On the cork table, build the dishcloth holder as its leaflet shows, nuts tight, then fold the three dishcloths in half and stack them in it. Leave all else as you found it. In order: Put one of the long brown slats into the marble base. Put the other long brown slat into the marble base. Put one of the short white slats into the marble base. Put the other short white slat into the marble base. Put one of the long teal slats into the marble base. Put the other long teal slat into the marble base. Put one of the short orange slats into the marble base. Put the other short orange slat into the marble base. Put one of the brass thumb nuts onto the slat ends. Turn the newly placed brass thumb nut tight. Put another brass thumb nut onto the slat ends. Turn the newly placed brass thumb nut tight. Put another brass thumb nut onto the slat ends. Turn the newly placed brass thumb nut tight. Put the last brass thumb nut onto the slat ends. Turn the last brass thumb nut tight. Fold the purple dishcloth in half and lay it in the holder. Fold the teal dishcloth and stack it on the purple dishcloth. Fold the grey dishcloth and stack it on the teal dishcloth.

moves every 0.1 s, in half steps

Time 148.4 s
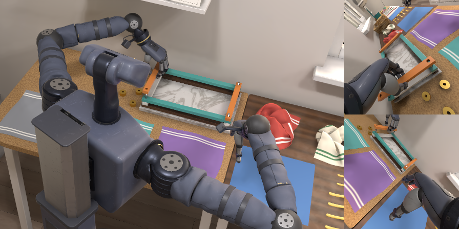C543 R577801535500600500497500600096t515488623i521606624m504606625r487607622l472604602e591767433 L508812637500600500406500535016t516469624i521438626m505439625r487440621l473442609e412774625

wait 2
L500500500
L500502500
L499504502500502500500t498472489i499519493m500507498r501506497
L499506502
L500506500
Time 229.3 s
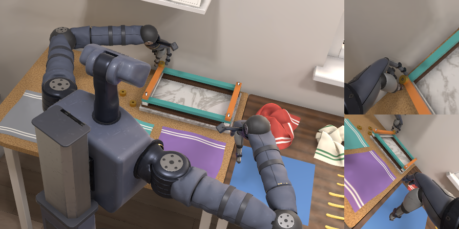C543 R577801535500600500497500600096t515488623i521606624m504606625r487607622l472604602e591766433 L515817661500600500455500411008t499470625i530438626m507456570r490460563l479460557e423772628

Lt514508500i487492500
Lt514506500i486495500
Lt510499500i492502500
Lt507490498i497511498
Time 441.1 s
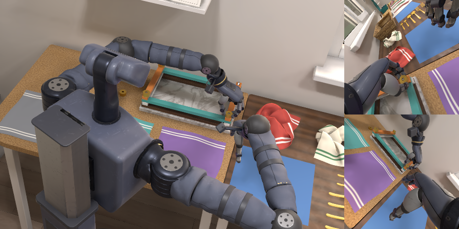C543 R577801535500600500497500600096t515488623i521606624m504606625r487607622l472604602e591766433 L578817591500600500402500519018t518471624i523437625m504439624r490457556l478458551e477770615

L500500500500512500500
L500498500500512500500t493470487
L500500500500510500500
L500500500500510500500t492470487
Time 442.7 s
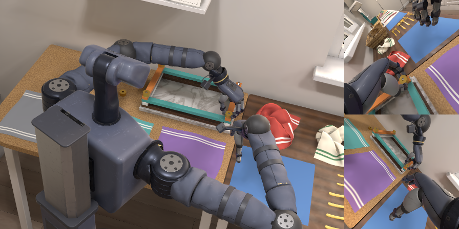C543 R577801535500600500497500600096t515488623i521606624m504606625r487607622l472604602e591767433 L578817591500600500408500538018t515471624i524437625m506438625r490457556l478458551e479772614

L500498500500506500500
Lt500474489i498514495
L497498498499504502500t516479492m499513494
Lt516489497i498514495m499514494
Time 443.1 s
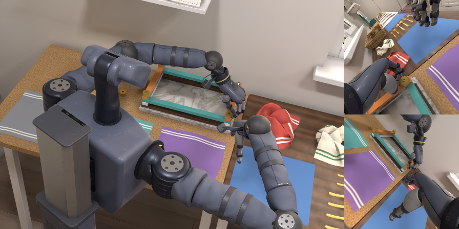C543 R577801535500600500497500600096t515488623i521606624m504606625r487607622l472604602e591767433 L580817591500600500409500541000t503448614i524441624m506443623r490457556l478458551e480772614

L492498501500504500500
L492502501502508501500t513491498i497514495m499515494
L491502498500510503500t513490497i497515495m499516493
L490502500499510502500t513489496i497516494m499516492
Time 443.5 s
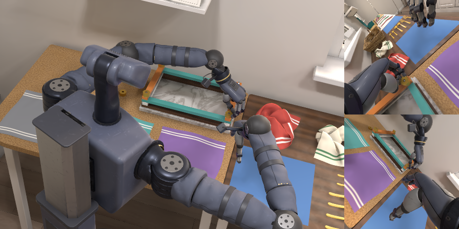C543 R577801535500600500497500600096t515488623i521606624m504606625r487607622l472604602e591767433 L580816591500600500411500546000t504448616i524441625m505443625r490457556l478458551e480773613

L492504501499510502500i497517494m500517492
L490504500499510502500t513487495
L490504500500510503500
L492506501500510503500i497518493m501518491
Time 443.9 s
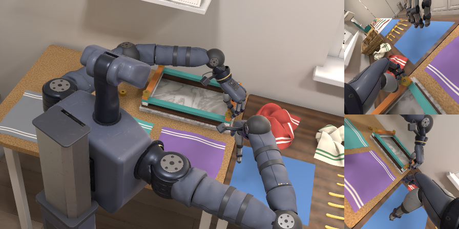C543 R577801535500600500497500600096t515488623i521606624m504606625r487607622l472604602e591767433 L580816591500600500415500552000t504448617i523441625m504444626r490457556l478458551e481774613

L492506501499510502500t514486494
L489506501499510502500
L489506501500510503500t513485493i496519492m500518490
L489506501500510503500
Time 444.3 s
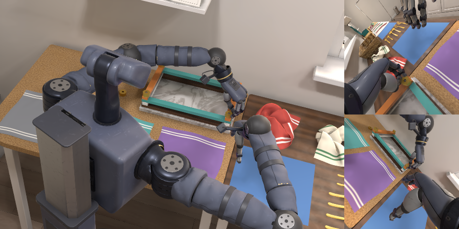C543 R577801535500600500497500600096t515488623i521606624m504606625r487607622l472604602e591767433 L580816591501600500418501558000t505449617i524442626m506446626r490457556l478458551e482774612

L489506501500510503500t513484493
L487508500500510503500i496519492
L486508502500510503500t512484492
L486508502499510504500t512483492i496520492m498518491
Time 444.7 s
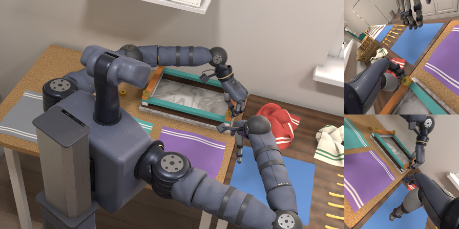C543 R577801535500600500497500600096t515488623i521606624m504606625r487607622l472604602e591767433 L580816591501600500423501563000t506448618i523442626m507446625r490457556l478458551e484775611

L486508502499508504500
L488508503500506503500
L488508503499504502500t513482491m499517490
L488508506499504502500m499518490
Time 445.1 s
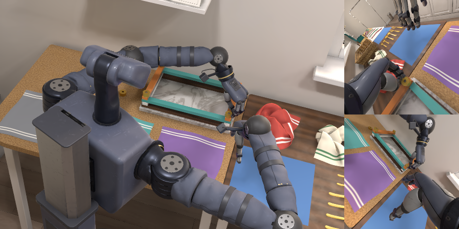C543 R577801535500600500497500600096t515488623i521606624m504606625r487607622l472604602e591767433 L580816591501600500425501566000t504449618i519442626m506446626r490457556l478458551e485775610

L488508506500504503500i500521491
hold
L489508504499504504500m498519489
L488508506499508504500
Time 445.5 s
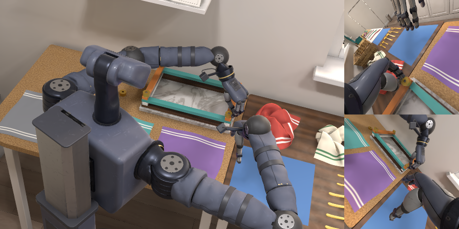C543 R577801535500600500497500600096t515488623i521606624m504606625r487607622l472604602e591767433 L580816590501600500427501569000t504448618i518442626m506445627r490457556l478458551e485775609

L488508506500510503500
L488508506500508503500
L488508506500508503500
L488508506500510503500
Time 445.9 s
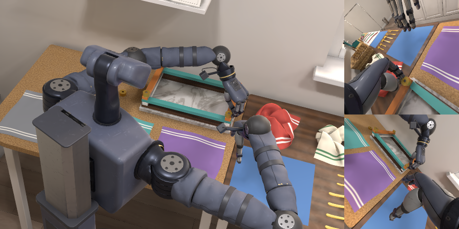C543 R577801535500600500497500600096t515488623i521606624m504606625r487607622l472604602e591767433 L580816590501600500432501574000t504448618i518442626m506445627r490457556l478458551e487775608

L488508506500510503500
L488508506500510503500
L488506506500508503500
L487506510500508503500
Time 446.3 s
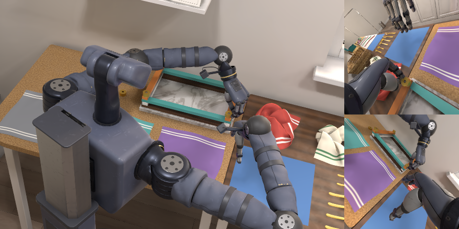C543 R577801534500600500497500600096t515488623i521606624m504606625r487607622l472604602e591767433 L580816590501600500438501578000t505448618i517444626m507445627r490457556l478458551e489775606

L487506510500510503500
L487506510500510503500
L487506510502508501500e503496500
L487506510502508501500e503494500
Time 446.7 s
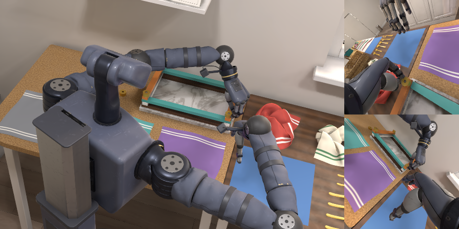C543 R577801535500600500497500600096t515488623i521606624m504606625r487607622l472604602e591767433 L580816590501600500443501582000t505448618i517444626m507444627r490457556l478458551e491775605

L487506510500510503500e504494495
L487506510500510503500e507494495
L487506510500508503500e505496497
L487506510500508503500e504496495
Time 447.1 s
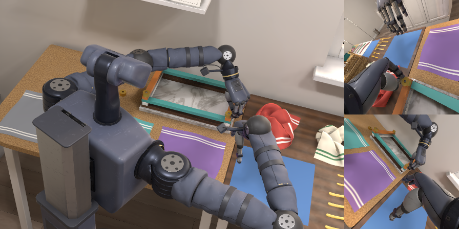C543 R577801535500600500497500600096t515488623i521606624m504606625r487607622l472604602e591767433 L580816590501600499449501586000t505448618i517444626m507444627r490457556l478458551e492773603

L487506510502508501500e504496498
Le500498503
hold
hold
hold
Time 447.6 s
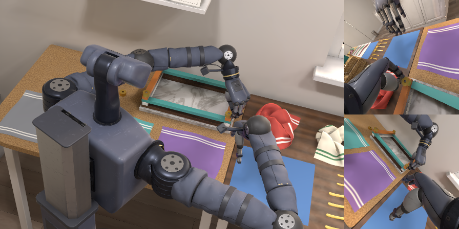C543 R577801535500600500497500600096t515488623i521606624m504606625r487607622l472604602e591767433 L580816590501600499451501587000t506448618i517444626m507445627r490457556l478458551e493772602

hold
L487502510t512486493i503518493m498518489
L487498510t510502501i504508497m499505495r500501502l500501501
L487496510t507523505i505489500m500487499r500502506l501501504
L487492510t505532506i501490499m500484499r500502509l501502505
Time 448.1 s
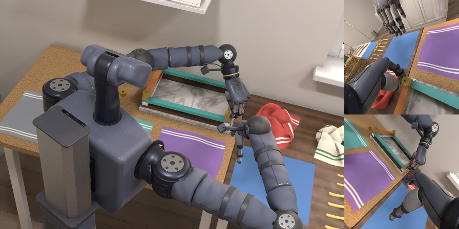C543 R577801535500600500497500600096t515488623i521606624m504606625r487607622l472604602e591767433 L580815590501600500451501587000t507450617i523439626m507438626r490459560l478459553e493772602

L488488508t506535507i501485499m500485499l500501504
L492494507t507531505i501489500m499492499r500501505
L499498502t505513501i501494500r500500502l500500502
L502498497t502501500
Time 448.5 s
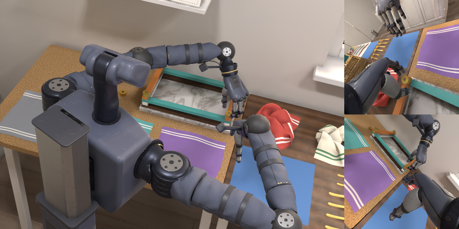C543 R577801535500600500496500600096t515488623i521606624m504606625r487607622l472604602e591767433 L579814591500600500451500587043t516485624i524426625m506427625r490460566l478460557e492771603

R500500497 Lt499495500
Ll500500501
L499500502
hold
R499500502 L499500502
L499500502l501501501
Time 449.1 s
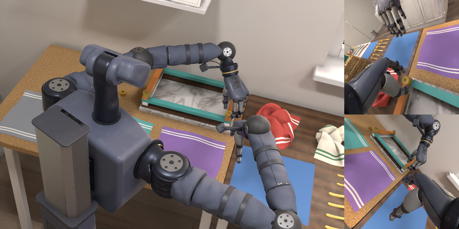C543 R577801535500600500497500600096t515488623i521606624m504606625r487607622l472604602e591767433 L579814591500600500451500587038t515480625i524427625m506427625r490459566l478460558e493771603

hold
hold
L500500500500496500500
L500500500500490500500e487490513
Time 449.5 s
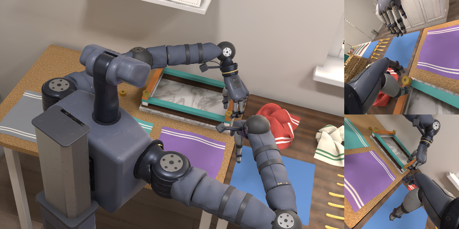C543 R577801535500600500497500600096t515488623i521606624m504606625r487607622l472604602e591767433 L579814591500600500450500586038t515480625i524427625m506427625r490459566l479461559e492771603

L499500502500482500500
L499498502500476500500
L498500499500472500500
L498500499500468500500
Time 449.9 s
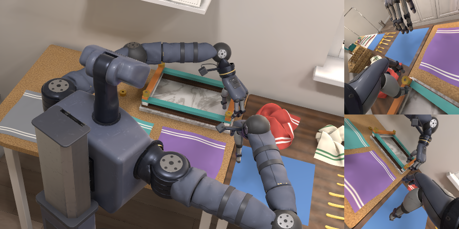C543 R577801535500600500497500600096t515488623i521606624m504606625r487607622l472604602e591767433 L579814591500600500434500575038t515480625i524427625m506427625r490459566l479461559e488770608

L500500500500466500500
R500500500 L500500500500466500500
L500498500498468499500
L500500500498468499500
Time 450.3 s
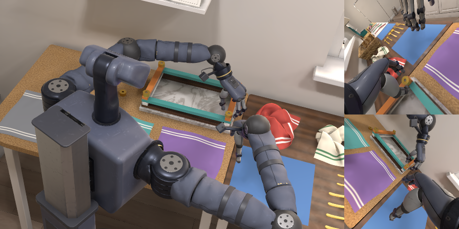C543 R577801535500600500497500600096t515488623i521606624m504606625r487607622l472604602e591767433 L579814591500600500417500556038t515480625i524427625m506427625r490459566l479461559e482768612

L500500500500466500500
L500500500500466500500e484476510
L499498502500468500500
L498500499500468500500
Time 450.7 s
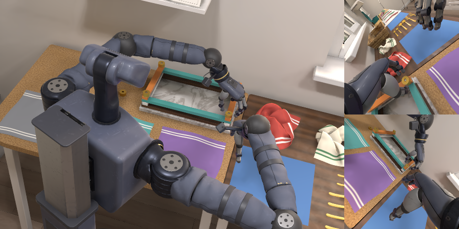C543 R577801535500600500497500600096t515488623i521606624m504606625r487607622l472604602e591767433 L578814591500600500406500533038t515480625i524427625m506427625r490459566l479461559e479764614

L500500500500466500500
L500500500500466500500
L500500500500466500500e501466496
L500500500500466500500
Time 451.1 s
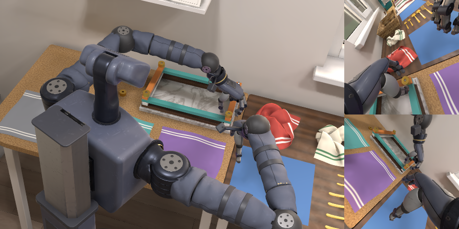C543 R577801535500600500497500600096t515488623i521606624m504606625r487607622l472604602e591767433 L579814591500600500400500508038t515480625i524427625m506427625r490459566l479461559e478758615

L500498500500466500500
L498500499500468500500
L500500500500468500500
L500500500500466500500
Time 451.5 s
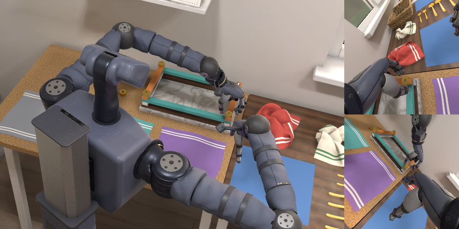C543 R577801535500600500497500600096t515488623i521606624m504606625r487607622l472604602e591767433 L579814591500600499401500483038t515480625i524427625m506427625r490459566l479461559e478753613

L498500499500470500500
L500500500500474500500e510480487
L500500500500480500500
L500500500500486500500
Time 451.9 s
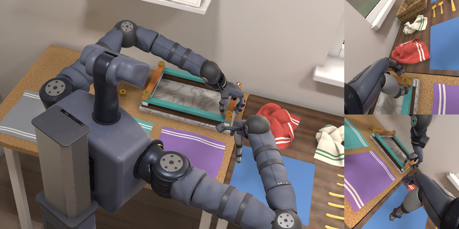C543 R577801535500600500497500600096t515488623i521606624m504606625r487607622l472604602e591767433 L579814591501600499406500466038t515480625i524427625m506427625r490459566l479461559e480749611

hold
hold
L500502500
L498506499
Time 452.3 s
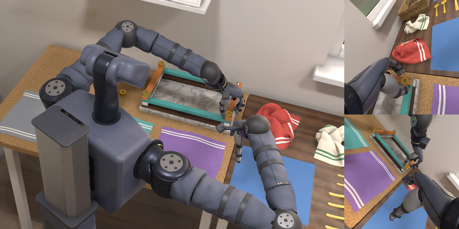C543 R577801535500600500497500600096t515488623i521606624m504606625r487607622l472604602e591767433 L579814591500600499407500464038t515480625i524427625m506427625r490459566l479461559e481749610

L498510499
L500510500
L500510500
L500508500
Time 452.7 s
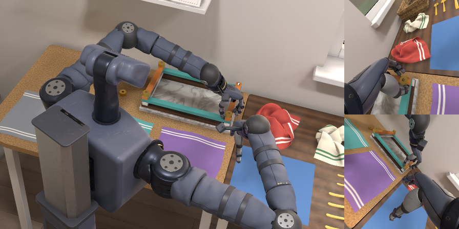C543 R577801535500600500497500600096t515488623i521606624m504606625r487607622l472604602e591767433 L579817591500600499407500464038t515480625i524427625m506427625r490459566l479461559e481750610

hold
L500502500
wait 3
Lt500494500i500505500m500505500
hold
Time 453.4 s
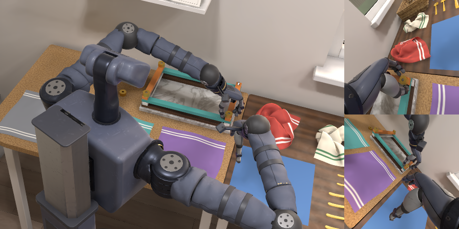C543 R577801535500600500497500600096t515488623i521606624m504606625r487607622l472604602e591767433 L579817591500600499407500464037t515479625i524427625m506427625r490459566l479461559e481751610

Lt500494500i500505500m500505500
Lt500495500i500505500m500500499
Lt500500499i500505500
Li500505500
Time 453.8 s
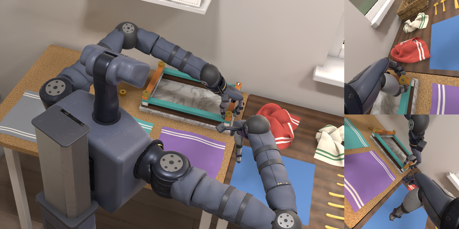C543 R577801535500600500497500600096t515488623i521606624m504606625r487607622l472604602e591767433 L579817591500600499407500464028t515475625i524434625m506429625r490459566l479461559e481751610

Lt500501500i499505500
Li500505500
Lt500501500i500503500
Lt501489497i499505498m500505499r500500499l500500499
Lt502480495i498509497m500509498r500500497l500500497
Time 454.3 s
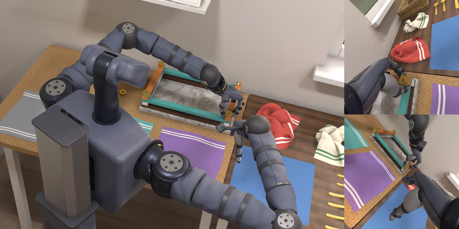C543 R577801535500600500497500600096t515488623i521606624m504606625r487607622l472604602e591767433 L579817591500600499407500464026t515475624i524438626m506429625r490459566l479461559e481751610

Lt501485496i498507497m500506498l501500497
L499500502t502486497i499509497m500504499r500500497
Lt502484495i498512496m500503499r500500497l501499498
Lt502486497i498511497m500502500l501499498
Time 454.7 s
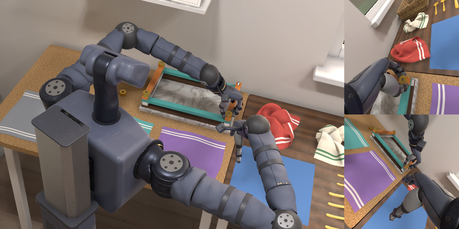C543 R577801535500600500497500600096t515488623i521606624m504606625r487607622l472604602e591767433 L578817591500600499407500464020t515473624i524438625m506436623r490460562l479460555e481751611

Lt502485496r500500497l500500498
Lt502482495i498513496m500503499r500500497l500500498
Lt502478493i498514495m500505498l500500498
Lt503475492i497516494m499506498r500499497l500499498
Lt503472490i497517493m499507497
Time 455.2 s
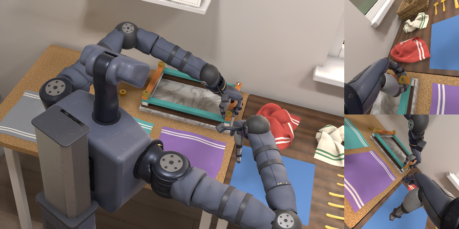C543 R577801535500600500497500600096t515488623i521606624m504606625r487607622l472604602e591767433 L578817591501600499407500464019t514472624i524438626m506437623r490460559l479460553e481751611

Lt504469488i497519493m499508497l500499499
L502500501500502500500r500499499l500499499
L502500501500506500500
L500500500500510500500
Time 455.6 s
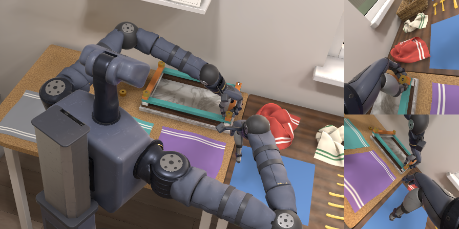C543 R577801535500600500497500600096t515488623i521606624m504606625r487607622l472604602e591767433 L578817591500600499406500466018t514472624i526439626m505438623r490458557l478459551e481751611

L500500500500510500500i495519492r499499499
L501500498500510500500
L501500498500510500500
L500500500500510500500
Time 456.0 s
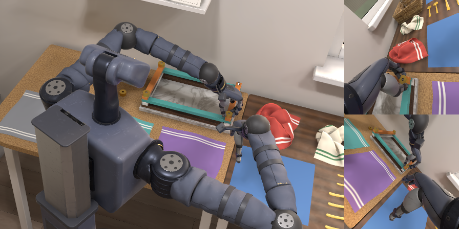C543 R577801535500600500497500600096t515488623i521606624m504606625r487607622l472604602e591767433 L578817591500600500404500473018t515472624i524438626m505439623r490458556l478458551e480752612

L500500500500510500500
L500500500500510500500
L500500500500510500500
L500500500499508502500
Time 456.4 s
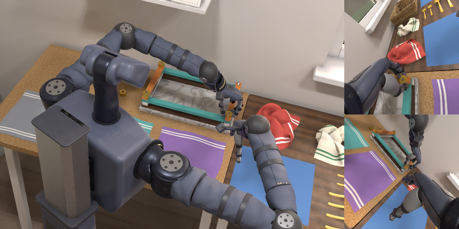C543 R577801535500600500497500600096t515488623i521606624m504606625r487607622l472604602e591767433 L578817591500600500402500480018t516471624i524438626m505439623r490458556l478458551e479753612

hold
L501500498500504500500t500470488m501505497
hold
L501500498500504500500
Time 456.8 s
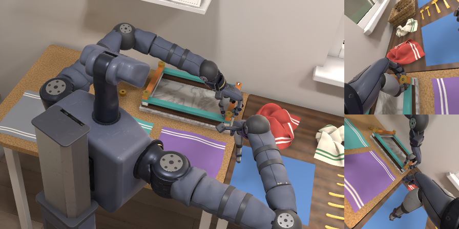C543 R577801535500600500497500600096t515488623i521606624m504606625r487607622l472604602e591767433 L578817591500600499402500482018t517472624i524438626m506439622r490458556l478458551e479753613

hold
L501500498500504500500
L501500498500506500500
hold
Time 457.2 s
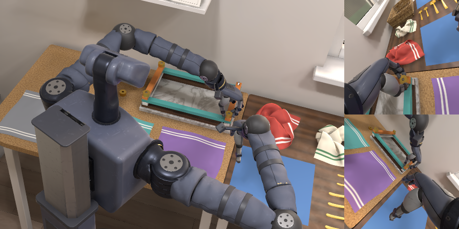C543 R577801535500600500497500600096t515488623i521606624m504606625r487607622l472604602e591767433 L579817591500600499401500484018t517472624i524438626m506439622r490458556l478458551e479754613

L501500498500504500500t498470488m500505498
L500500500500500500500
hold
hold
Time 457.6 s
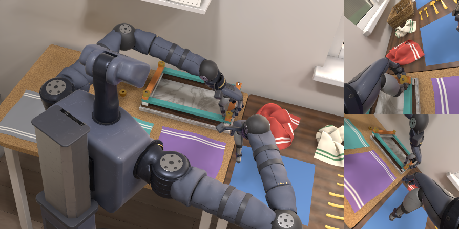C543 R577801535500600500497500600096t515488623i521606624m504606625r487607622l472604602e591767433 L579817591500600499401500484018t516471624i524438626m506439622r490458556l478458551e479754613

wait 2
Lt499483495i498512496m500503499
Lt500498500i500501500m500501500
Lt500501500i500499500m500499500
Lt500502500i500497500m500497500
Lt500503500i500496500m500496500
Lt500506500i500490500m500491501r500501502l500501501
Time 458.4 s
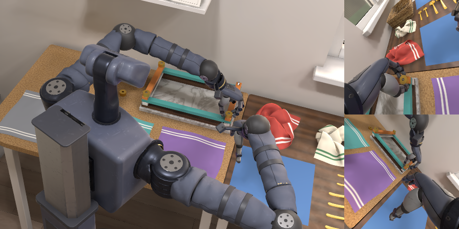C543 R577801535500600500497500600096t515488623i521606624m504606625r487607622l472604602e591767433 L579817591500600499401500485026t516475624i524434626m506436623r490458556l478458551e479754613

Lt499506500m500492502l500501504
Lt499504500i500495499r500502506l500501503
Lt499501500m500497501r500501504l501501505
Ll500500503
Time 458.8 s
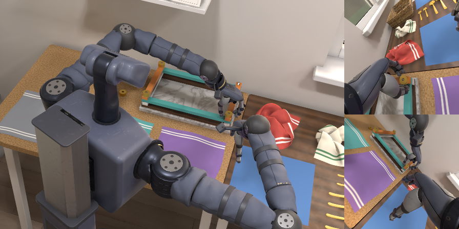C543 R577801535500600500497500600096t515488623i521606624m504606625r487607622l472604602e591767433 L579817591500600499401500485037t515480624i524427625m506428624r490460562l478460556e479754613

Lm500499501r500500502l500500503
Lr500500502l500500502
hold
Lr500500502
L500498500r500500502l501500501
L500494500
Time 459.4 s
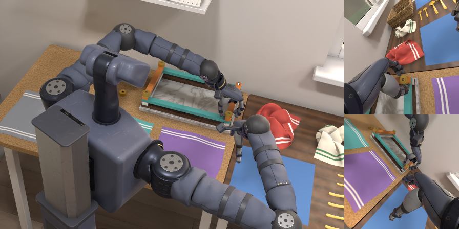C543 R577801535500600500497500600096t515488623i521606624m504606625r487607622l472604602e591767433 L579817591500600499401500485037t515480624i524427625m506427625r490460565l478460559e479754613

L500488500r500500502
L500484500r500500501l500501501
L497480500
L496476502
